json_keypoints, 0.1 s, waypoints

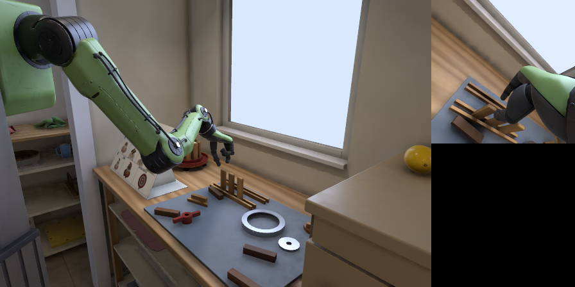R 511 -433 146, -5 -14 -99, 76 -65 5, 13, tips 16 27 125, 15 67 126, 6 44 74, -10 41 66. Camera -509 -651 529, 93 23 -28, 24 -97 0
{"arm": {"points": [517.2, -417.0, 265.1, 498.5, -422.4, 145.6, 523.6, -444.0, 147.2], "thumb": [15.6, 27.0, 124.9], "index": [15.3, 66.7, 125.6], "middle": [6.2, 43.7, 74.2], "ring": [-9.8, 40.8, 65.9]}}

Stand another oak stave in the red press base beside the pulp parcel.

{"arm": {"points": [520.6, -415.5, 236.9, 501.8, -422.4, 117.5, 525.8, -443.1, 119.1], "thumb": [15.6, 29.0, 124.9], "index": [15.2, 66.6, 125.6], "middle": [6.1, 43.8, 74.4], "ring": [-9.8, 40.6, 65.4]}}
